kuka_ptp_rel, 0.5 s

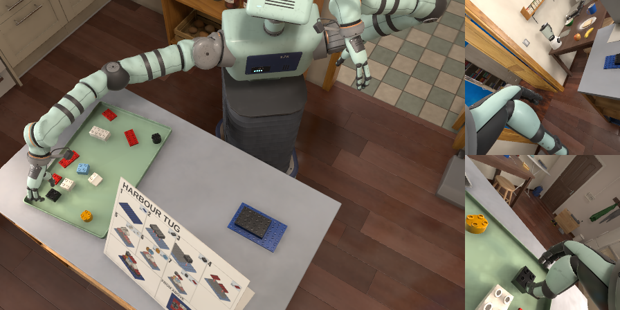R joints 57 93 -44 39 118 -65 13, 504 -762 53, 0 1 -100, 83 -56 -1, 40, tips 13 13 105, 18 65 105, 3 66 105. L joints 157 74 -82 117 164 -141 151, 382 158 334, 0 0 -100, -91 -42 0, 81, tips 13 10 103, 18 -89 104, 3 -90 105. Torso joints 144. Base. Camera 1121 -257 1199, -51 6 -86, 11 99 0

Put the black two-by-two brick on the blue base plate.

R: PTP_REL {A1 -0.78, A2 0.62, A3 -0.06, A4 1.53, A5 0.02, A6 0.53, A7 0.94}
R: GRIP(39.8)
